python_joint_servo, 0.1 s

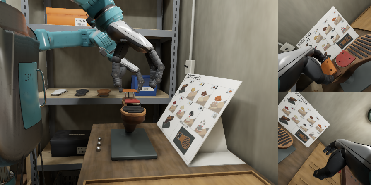R joints 107 63 -84 137 -111 91 -101, 415 -230 267, 0 0 -100, 100 -10 0, 69, tips 15 5 124, 21 89 126, 4 89 125. L joints 107 39 -101 123 59 -76 84, 470 111 200, 0 0 -100, -99 10 0, 52, tips 15 -12 124, 24 -79 126, 7 -79 125. Torso joints 345. Base. Camera 308 -702 314, 24 96 -15, 97 -24 2
right.servo_j([1.867, 1.092, -1.460, 2.396, -1.936, 1.584, -1.762])
right.gripper.move(0.069)
right.move_thumb(0.015, 0.005, 0.124)
right.move_index(0.021, 0.089, 0.126)
right.move_middle(0.004, 0.089, 0.125)
left.servo_j([1.873, 0.674, -1.760, 2.140, 1.026, -1.325, 1.469])
left.gripper.move(0.052)
left.move_thumb(0.015, -0.012, 0.124)
left.move_index(0.024, -0.079, 0.126)
left.move_middle(0.007, -0.079, 0.125)
torso.move(0.345)
base.move(0.000, 0.000, 0.000)

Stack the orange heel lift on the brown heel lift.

right.move_thumb(0.016, 0.004, 0.124)
right.move_middle(0.004, 0.088, 0.125)
left.servo_j([1.865, 0.675, -1.764, 2.140, 1.015, -1.322, 1.473])
left.gripper.move(0.037)
left.move_thumb(0.016, -0.024, 0.123)
left.move_index(0.023, -0.073, 0.124)
left.move_middle(0.006, -0.074, 0.124)
